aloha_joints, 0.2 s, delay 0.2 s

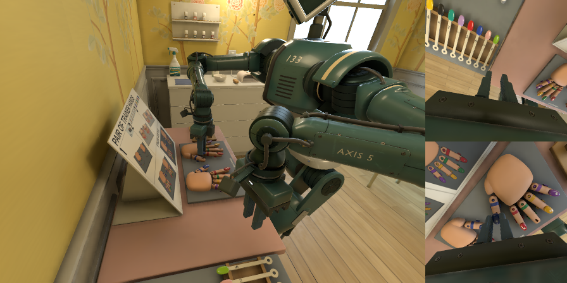R joints 85 21 -102 108 81 -79 121, 373 -31 64, 0 0 -100, -55 -84 0, 16. L joints 70 87 -72 125 88 -89 51, 335 365 144, 0 -1 -100, 22 -97 1, 21. Torso joints 391. Base. Camera 495 621 488, -21 -84 -50, -97 22 4
[1.214, 1.510, -1.254, 2.183, 1.536, -1.547, 0.894, 0.19, 1.481, 0.370, -1.778, 1.887, 1.413, -1.376, 2.119, 0.14, 0.391, 0.000, 0.000, 0.000]

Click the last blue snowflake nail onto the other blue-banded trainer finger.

[1.214, 1.510, -1.254, 2.183, 1.536, -1.547, 0.894, 0.19, 1.443, 0.348, -1.802, 1.871, 1.375, -1.359, 2.137, 0.00, 0.391, 0.000, 0.000, 0.000]
